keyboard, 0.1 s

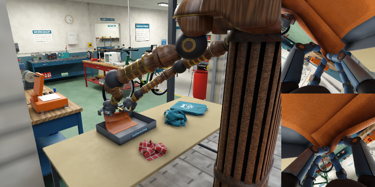R -169 674 1684, -50 71 50, -50 -71 50, 2, tips 0 -7 177, 48 2 179, -2 15 181, -48 0 179. L -319 628 1509, -49 71 50, 43 70 -56, 1, tips 0 6 178, 48 0 179, -1 -14 181, -47 0 179. Base. Camera 789, -1 29 96, 100 3 0

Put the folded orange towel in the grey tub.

R> a1 f1 w1 x2 L> a1 f2 x1
